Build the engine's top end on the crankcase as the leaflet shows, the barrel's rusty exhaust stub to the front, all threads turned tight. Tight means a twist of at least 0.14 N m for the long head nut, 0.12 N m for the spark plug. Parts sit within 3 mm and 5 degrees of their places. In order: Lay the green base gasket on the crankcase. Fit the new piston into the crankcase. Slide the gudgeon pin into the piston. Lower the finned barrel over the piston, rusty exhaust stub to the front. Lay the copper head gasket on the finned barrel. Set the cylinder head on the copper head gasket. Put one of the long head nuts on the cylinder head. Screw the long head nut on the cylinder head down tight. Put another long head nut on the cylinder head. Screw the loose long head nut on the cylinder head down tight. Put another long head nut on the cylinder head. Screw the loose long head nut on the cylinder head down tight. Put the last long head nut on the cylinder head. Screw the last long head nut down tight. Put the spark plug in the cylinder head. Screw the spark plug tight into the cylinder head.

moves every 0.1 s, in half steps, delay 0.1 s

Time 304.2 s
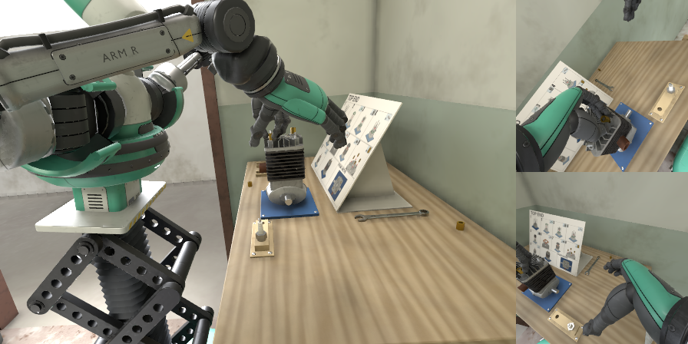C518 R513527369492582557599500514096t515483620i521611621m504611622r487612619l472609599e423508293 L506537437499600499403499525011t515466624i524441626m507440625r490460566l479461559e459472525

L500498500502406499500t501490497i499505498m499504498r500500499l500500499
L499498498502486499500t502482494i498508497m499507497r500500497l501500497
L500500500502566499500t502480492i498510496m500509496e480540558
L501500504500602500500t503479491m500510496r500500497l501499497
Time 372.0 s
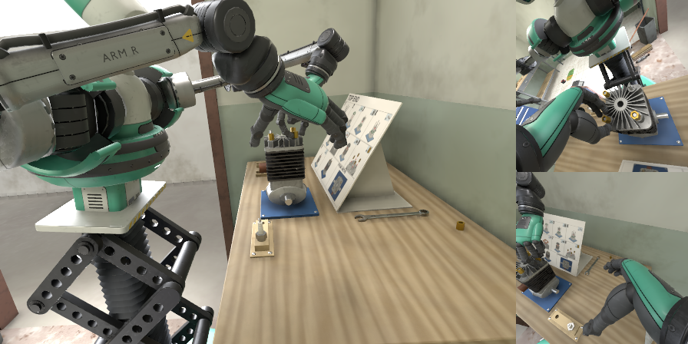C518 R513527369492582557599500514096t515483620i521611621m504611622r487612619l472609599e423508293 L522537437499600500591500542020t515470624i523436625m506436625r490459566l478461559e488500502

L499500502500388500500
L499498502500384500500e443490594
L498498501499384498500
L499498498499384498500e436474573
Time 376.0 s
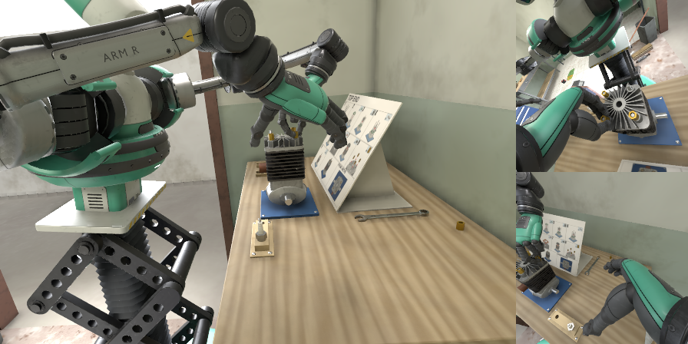C518 R513527369492582557599500514096t515483620i521611621m504611622r487612619l472609599e423508293 L522537437500600499593500537007t519465624i524443625m507442624r490457556l478458551e489500500

Lt499502500i500498500m500497501
Lt499502500i500497500
Lm500498500
Li500499500
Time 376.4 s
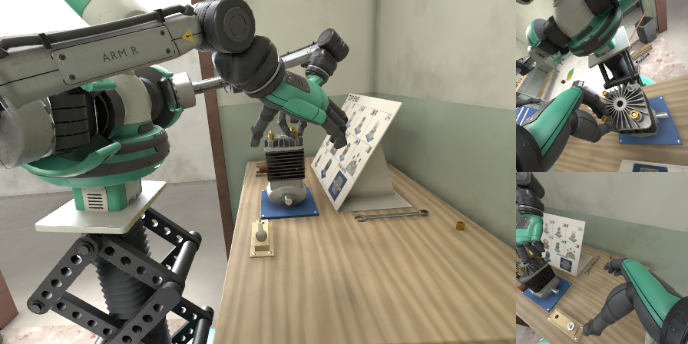C518 R513527369492582557599500514096t515483620i521611621m504611622r487612619l472609599e423508293 L522537437500600500593500537013t519468624i524440624m507439625r490457556l478458551e489500499

hold
hold
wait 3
L500500500500454500500e486498538
L500500500502406499500
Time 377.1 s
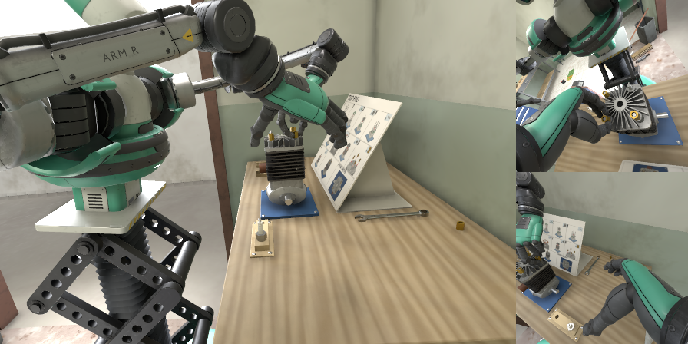C518 R513527369492582557599500514096t515483620i521611621m504611622r487612619l472609599e423508293 L522538436500600500588500547014t518468624i524440624m507438624r490457556l478458551e488500502

L499498502500386500500e450494598
L499498502498384501500t499501500i500499500m500499500r500502502l500502502
L498498501498384501500e438484585
L499496498500384500500r500501502l500500502
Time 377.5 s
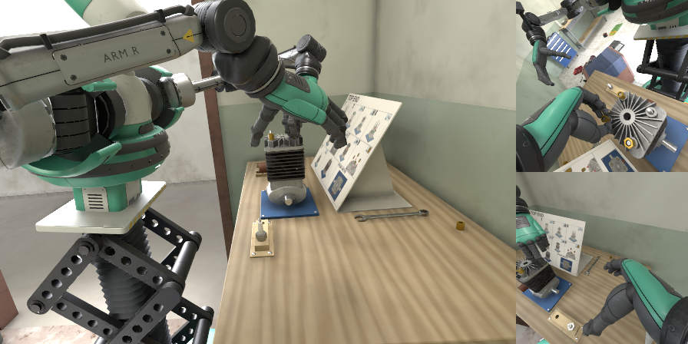C518 R513527369492582557599500514096t515483620i521611621m504611622r487612619l472609599e423508293 L522538437499600500535500594015t518469624i524439624m507437624r490459557l478459552e481499517

L499496498499388498500t499501500i500499500r500500502l501500502
L499498498499394498500t498501501i500498501m499499501r500499504l500500502e450456536
L500498500498400499500i500498501r500500504
L500498500499402498500r500500504l500500502e472446504
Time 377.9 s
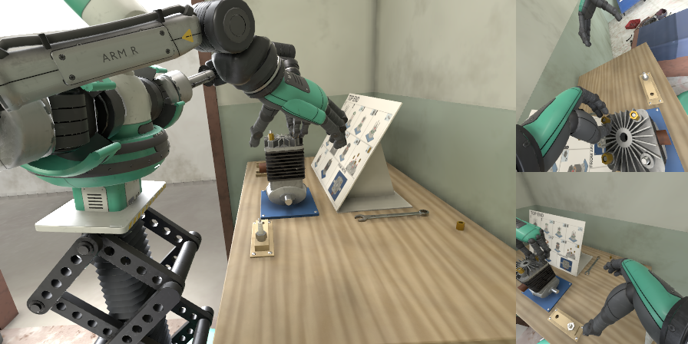C518 R513527369492582557599500514096t515483620i521611621m504611622r487612619l472609599e423508293 L522537437499600501458499591018t516470624i524437625m506436625r490459561l478460555e469493528

L500496500500402500500i500499500r500500502
L498496499500402500500t499501500r500500502l500500502
L499498498500398500500r500500502e516448456
L502498499500392500500l500500502
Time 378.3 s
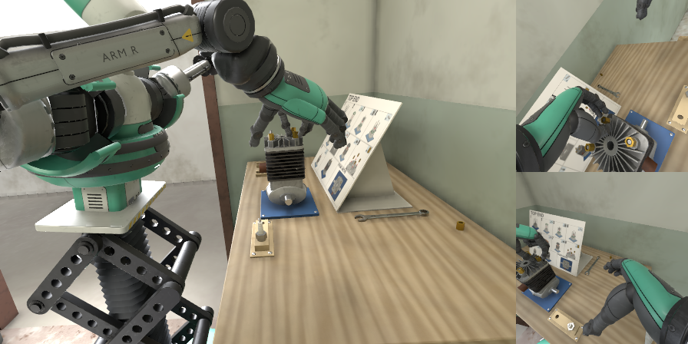C518 R513527369492582557599500514096t515483620i521611621m504611622r487612619l472609599e423508293 L522537437499600499409499542019t515470625i524436625m506436625r490459564l478460557e466483527

L502498499502386499500t500496500i500503500m500503500r500501502l501501503e536442412
L500498500502384499500t500493500i500505500m500505500l501501502
L499498498502384499500i500505500m500505500e538458390
L499500498502384501500t500496498i500501499m500501499
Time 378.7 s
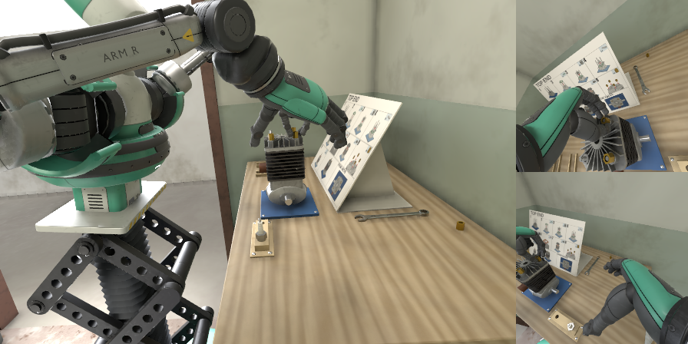C518 R513527369492582557599500514096t515483620i521611621m504611622r487612619l472609599e423508293 L522536437500600498412499453011t515467625i524440625m506440625r490460566l479461559e474470505

L498498501502398501500t501487495i499504498m500504497r500500498l500500498
L498500501502476501500t502486495i499504498m500504497r500500497l501500497e508498477
L500500500501560502500t503480492i499508497m500508496r500500497
L501500502501606502500t504471486i498511496m499514494r500500497l501499497e469514593
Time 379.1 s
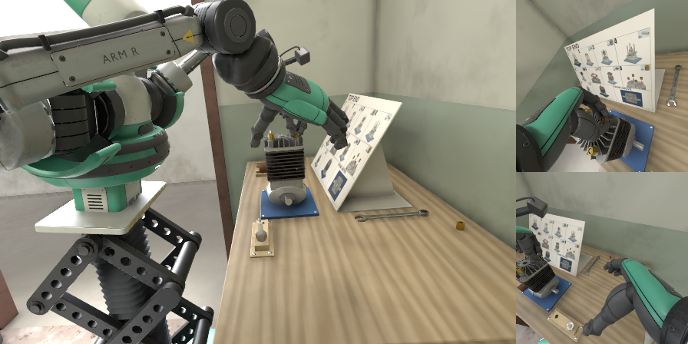C518 R513527368492582557599500514096t515483620i521611621m504611622r487612619l472609599e423508293 L522536437500600500429500429006t515464623i523444623m506441624r490460564l479461557e477469496

L499500504501616502500t504469484i498511496m499515493r500500497
L501500504500618500500t501470485i498510496m499514493r500500497l500500498e460542604
L502500501500616500500t498472486m500514493r500500497l500500498
L502500501500612500500t495476488m501512494l500500498
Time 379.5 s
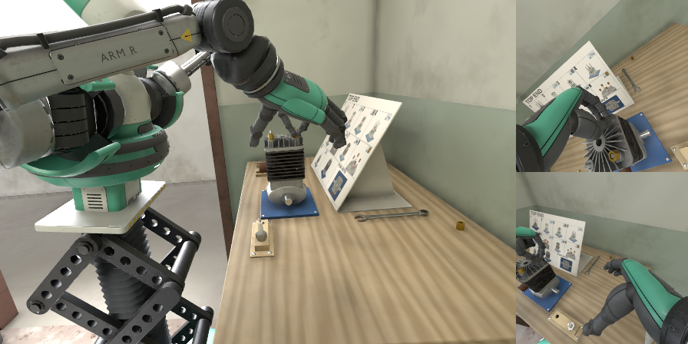C518 R512527369492582557599500514096t515483620i521611621m504611622r487612619l472609599e423507293 L522537437499600500401499514000t523457622i522448623m504444623r490460560l479460554e469477520

L502500501498606501500t492483492i499506497m501508496r500499497l500499498e474556560
L502502501498602501500t489487494i499504498m501507497l500499498
L504502499498600501500t487489496i499503499m500505498
L504502499498600501500t486491496m500504498r499499499l500499499e521568508
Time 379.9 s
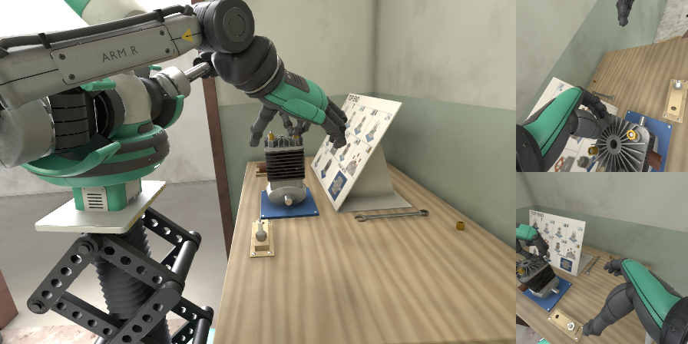C518 R512527369492582557599500514096t515483620i521611621m504611622r487612619l472609599e423507293 L522537437500600501430499571000t523458622i523447623m505444623r490459557l479459552e465485528

Re500502500 L504502501498604501500t487491496i500502499e537576491
L506504500499610502500t489492496i500499500m501503498r500499499
L508504500499616502500t489492496m501505498r500498499
L508502498496618501500t488489495i500502499m500507497e562528434
